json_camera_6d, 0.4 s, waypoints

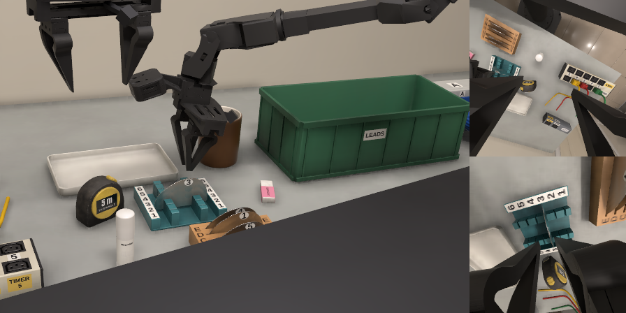R -77 7 1055, -23 90 38, 38 44 -82, 20. L -164 -95 797, -8 90 44, -83 18 -52, 66. Camera 570, 7 -89 -44
{"right": {"position": [-0.077, 0.007, 1.055], "rotation": [0.899, 0.043, 0.436, 0.376, 0.437, -0.817], "gripper": 0.020}, "left": {"position": [-0.164, -0.095, 0.797], "rotation": [0.547, 0.408, -0.731, -0.834, 0.181, -0.522], "gripper": 0.066}}

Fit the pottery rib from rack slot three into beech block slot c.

{"right": {"position": [-0.078, 0.039, 1.066], "rotation": [0.899, 0.044, 0.436, 0.376, 0.431, -0.820], "gripper": 0.020}, "left": {"position": [-0.164, -0.095, 0.797], "rotation": [0.545, 0.408, -0.732, -0.835, 0.180, -0.521], "gripper": 0.066}}
